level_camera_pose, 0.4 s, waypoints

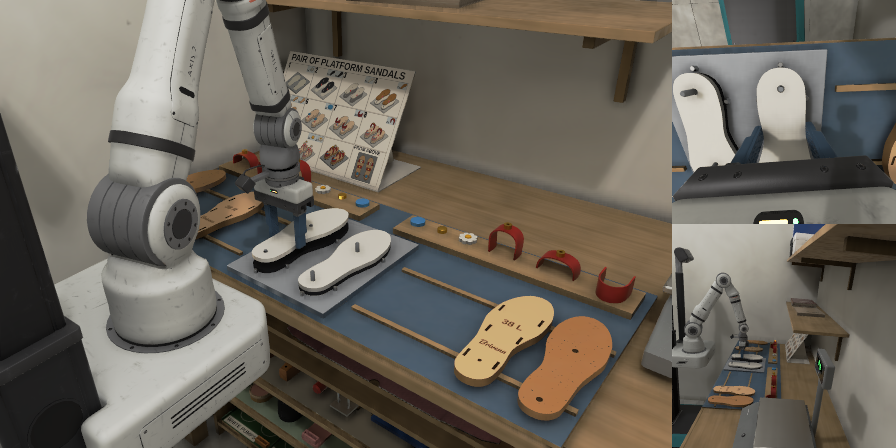R -115 570 1010, 0 100 0, -79 0 61, 59. Base. Camera 1390, -2 48 88, 100 3 0
R471643502500600500421500561059 B500500500

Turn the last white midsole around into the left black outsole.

R471645502500600500421500561049
